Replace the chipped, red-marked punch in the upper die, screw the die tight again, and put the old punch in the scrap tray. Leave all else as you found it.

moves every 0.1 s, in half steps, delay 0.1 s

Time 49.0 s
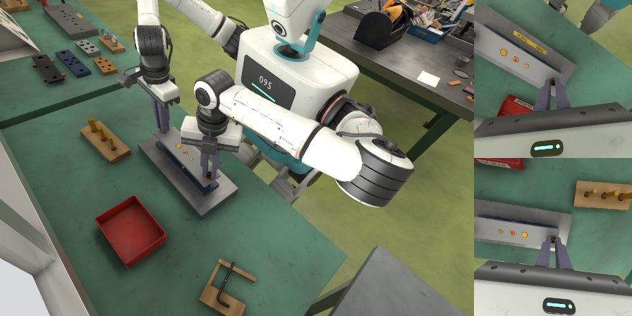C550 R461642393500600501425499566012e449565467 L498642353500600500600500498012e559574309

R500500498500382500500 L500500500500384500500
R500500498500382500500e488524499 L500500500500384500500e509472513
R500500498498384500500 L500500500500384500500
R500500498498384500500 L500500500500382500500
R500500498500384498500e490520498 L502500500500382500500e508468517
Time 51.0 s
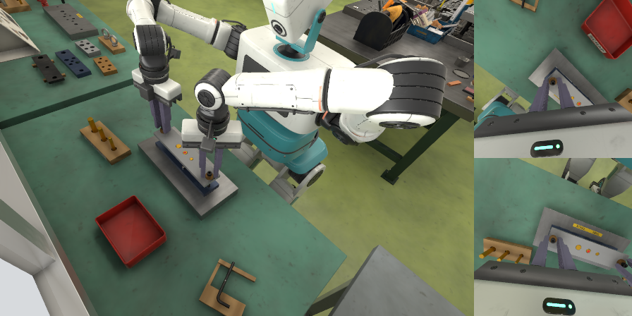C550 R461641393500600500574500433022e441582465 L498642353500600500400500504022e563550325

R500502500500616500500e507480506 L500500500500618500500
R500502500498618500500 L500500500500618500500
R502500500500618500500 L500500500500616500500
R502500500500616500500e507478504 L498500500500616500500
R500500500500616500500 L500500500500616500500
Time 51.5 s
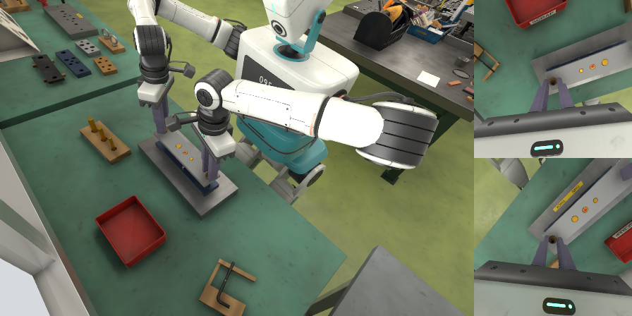C550 R461642393500600500472500404022e443578466 L498642353500600500460500592022e562560316

R500498500500616500500 L502500500500616500500e494528484
R500500500500616500500 L500502500500616500500
R500500500498618500500e511476505 L498502500500616500500
R500500500500618500500 L500500500500618500500
R500500500500616500500 L500500502500618500500e494524490
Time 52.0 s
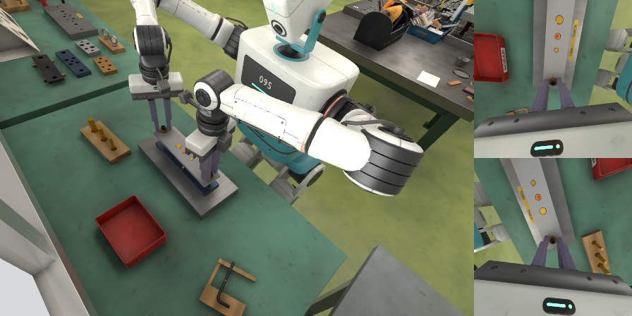C550 R461642393500600500401500484022e445571467 L498642353500600500565500576022e560569311

R500500500500616500500e514474502 L500500500500616500500
R500500502500616500500 L500500500500616498500
R500500500500616502500 L500500500500616500500
R500500500500616500500e519472499 L500502500500616500500e497512497
R500500500500616500500 L500500500498616500500
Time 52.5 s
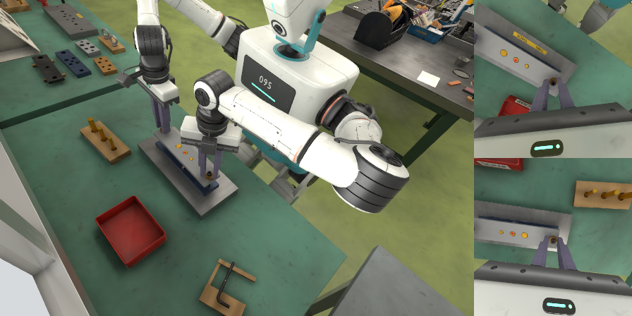C550 R461642393500600500442500581022e449565467 L498642353500600500597500475022e558576308

R500500500500618500500 L500500500498618500500e495514497
R500500500500618500500 L500502500500618500500
R500500500500616500500 L500500500500616500500
R500500500500616500500e529466493 L500500500500616500500
R500500500500610500478 L500500500500610500478
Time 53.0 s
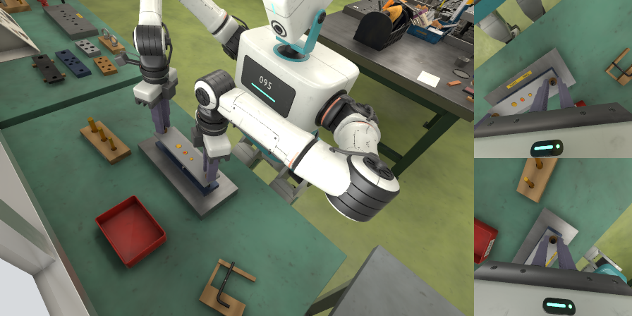C550 R461642393500600500548500588022e455557466 L498642353500600500520500402022e557581307

R500500498500574500500 L500500500500574500500e496508499
R500500500500532500500 L500500500500534500500
R500500502500510500500
L500500500500502500500
hold
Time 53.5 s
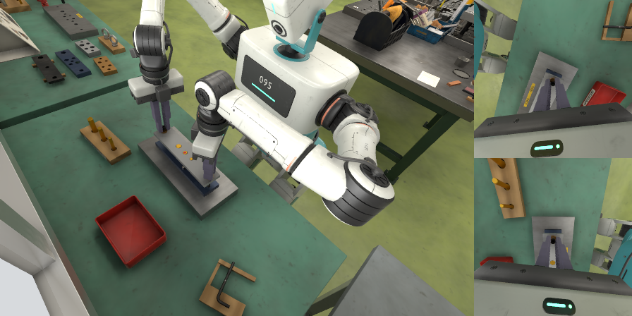C550 R461642393500600500583500556012e459552465 L498642353500600500473500404012e556584306

R500500500500500500500
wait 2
R500500500500450500500 L500500500500450500500
R500500500500400500500 L500500500500400500500
R500500498500384500500 L500500500500384500500e505478505
R500500498500384500500 L500500500500384500500
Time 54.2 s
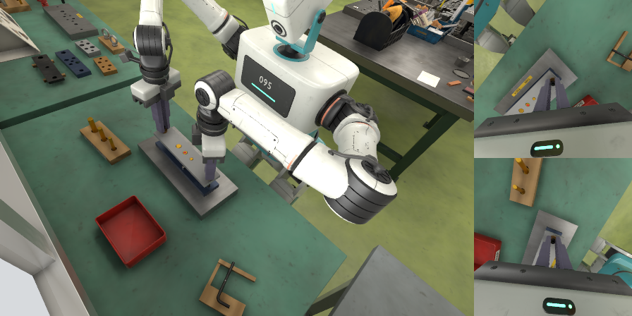C550 R461642393500600500547500589012e456555466 L498642353500600500521500402012e557582306

R500500498500384500500 L500500500500384500500e506474508
R500500498500384500500e480528505 L500500500500384500500
R500500498500384500500 L500500500500384500500
R500500498500384498500 L500500500500382500500
R500500498500384498500e485524502 L500500500500382500500e506474510
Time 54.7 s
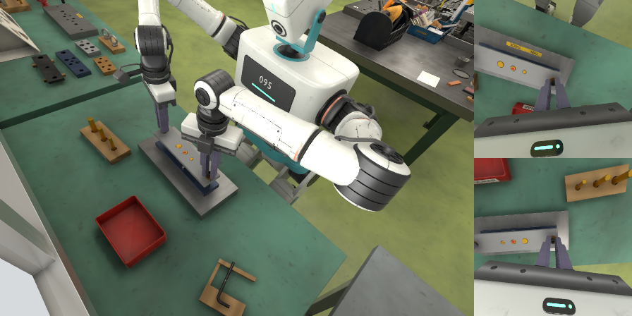C550 R461642393499600501441499581012e450563467 L498642353500600500597500476012e558575308

R500500498498382500500 L500500500500384500500
R500500498498382500500 L500500500500384500500e507472512
R500500498500384498500 L500500500500384500500
R500500498500384498500e490520499 L500500500500384500500
R500500498498384500500 L500500500500384500500
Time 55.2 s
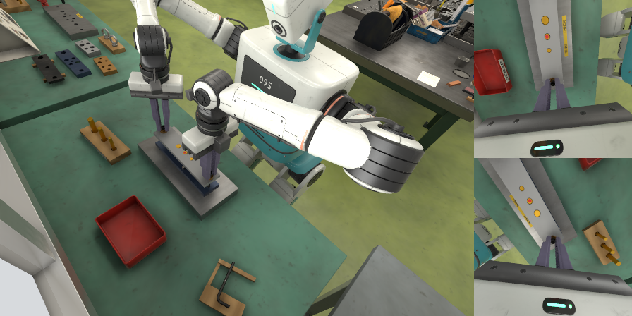C550 R461642393500600501402500482012e446571467 L498642353500600500564500577012e560568311

R500500498498384500500 L500500500500384500500e508468517
R500500498500382500500 L500500500500382500500
R500500498500382500500 L502500500500382500500
R500500498500384500500e495518497 L502500500500384500500e508466525
R500500498500384500500 L502500500500384500500
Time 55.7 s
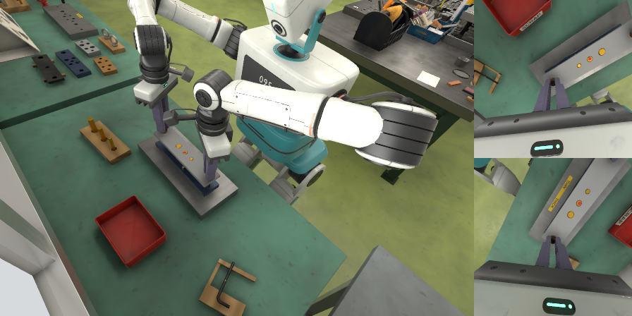C550 R461642393500600500473500404012e443577466 L498642353500600500459500591012e562560316

R500500498500384500500 L500500500500384500500
R500500498500384500500e495514497 L500500500500384500500
R500500498500382500500 L500500500500384500500
R500500498500382500500 L500500500500384500500e502462542
R500500498500390500510 L500500500500390500510
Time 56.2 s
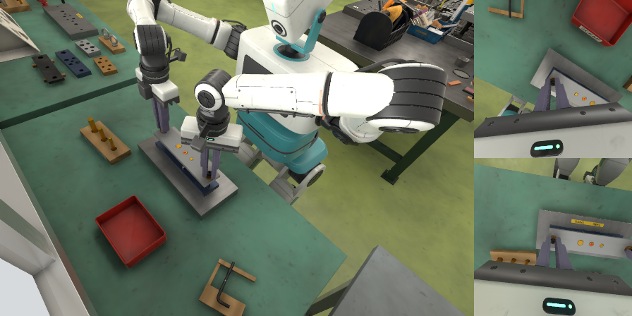C550 R461642393500600500575500434012e441582466 L498642353500600500400500503012e563551324

R500500498500426500500 L500500500500426500500
R500500498500474500500 L500500500500474500500
R500500500500538500500e504488501 L500500500498538500500
R500500502500592500500 L500500500498592500500
R500500500500614500500 L500500500500614500500
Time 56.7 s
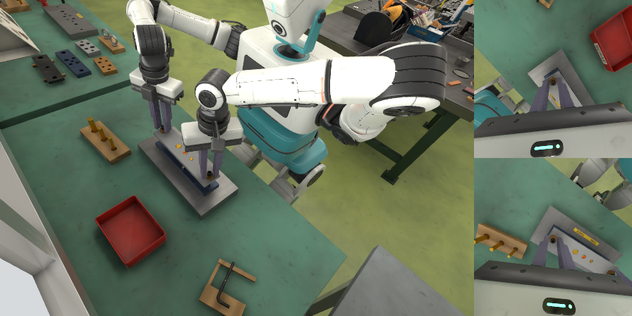C550 R461642393500600500587500451022e441584465 L498642353500600500402500482022e564547328

R500500500500616500500e506482501 L500500500500618500500
R500500500500616500500 L500500500500616500500
R502500500500618500500e507478504 L500500500500616500500e495532472
R500500500500618498500 L499500498500616500500
R500500500500616500500 L500500498500616500500
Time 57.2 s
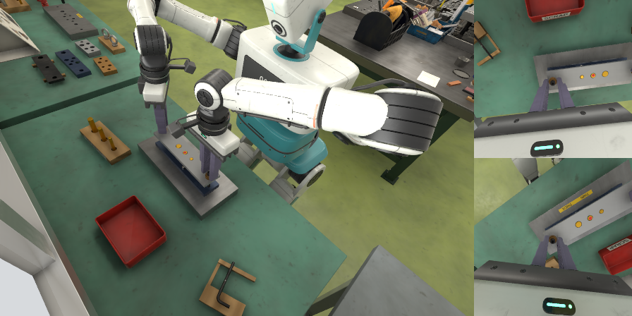C550 R461642393500600500494500400022e442578466 L498642353500600500441500581022e562556318

R500502500500616500500e509478504 L500502500500618500500
R500500500498616500500 L500502500500618500500e494528484
R500500500500618500500 L500500500500616500500
R500500500500618500500 L500500502500616500500
R500500500500616500500e512476503 L500500500500616500500
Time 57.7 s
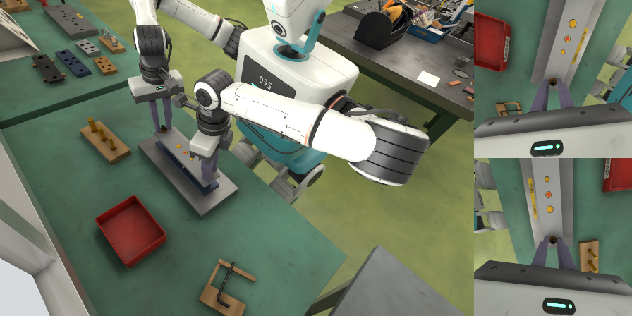C550 R461642393500600500407500462022e445573466 L498642353500600500547500588022e561565312

R500500500500616500500 L500500500500616500500
R500500500500616500500 L500500500500616500500e492522490
R500500500500616500500 L500500500500616500500
R500500500500616502500 L502500500500618500500
R500500500500616500500e518472501 L500502500500618500500e493522494
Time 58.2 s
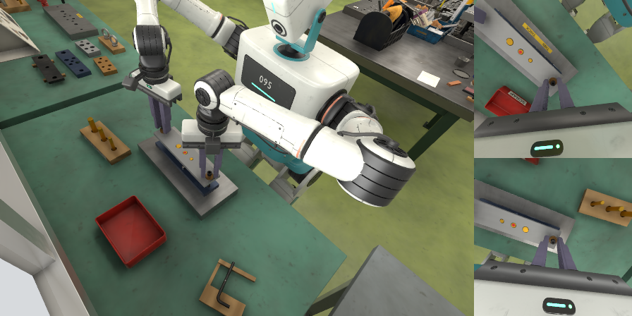C550 R461642393500600500425500567022e448566467 L498642353500600500600500497022e559573309

R500500500500618500500 L500502500498616500500
R500500500500618500500 L500500500498616500500
R500500500500616500500e521470497 L500500500500616500500
R500500500500616500500 L498500500500616500500
R500500500500616500500 L500500500500618500500e495516497
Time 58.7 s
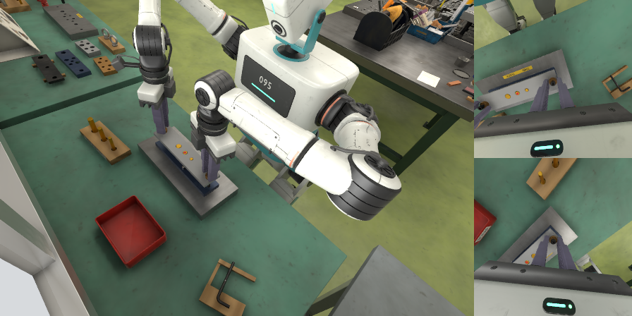C550 R461642393500600500527500596022e453559466 L498642353500600500541500409022e557580307

R500500500500610500478 L500500500500610500478
R500500500500574500500 L500500500500572500500
R500500500500534500500 L500502500498534500500
L500500500498512500500
R500500500500502500500
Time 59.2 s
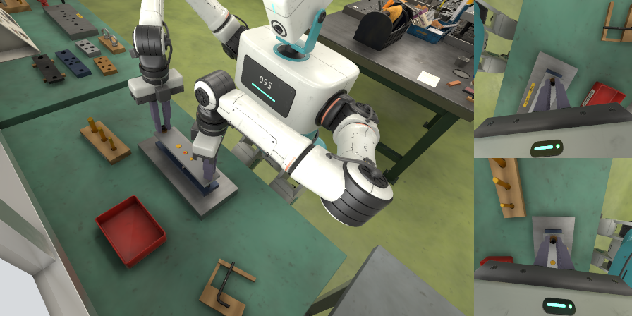C550 R461642393500600500583500556013e458553465 L498642353500600500473500404012e556584306

hold
hold
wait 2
R500500500500450500500 L500500500500450500500
R500500500500400500500 L500500500500400500500e505482503
R498500500500384500500e478528505 L500500500500386500500
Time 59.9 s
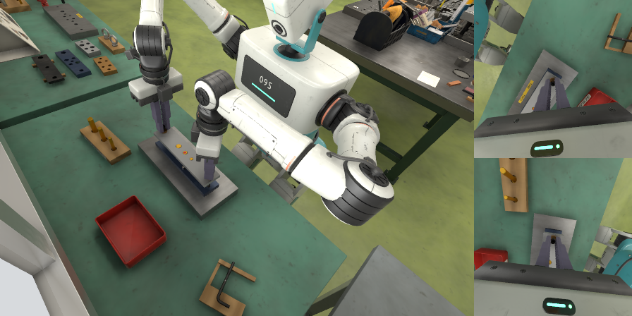C550 R461642393500600500565500576012e457554465 L498642353500600500499500400012e556583306

R498500500500384500500 L500500500500384500500
R498500500500384500500 L500500500500382500500e507476506
R498500500500384500500 L500500500500384500500
R499500498500384500500 L500500500500384500500
R499500498498384500500e485524502 L500500500500382500500e508474508
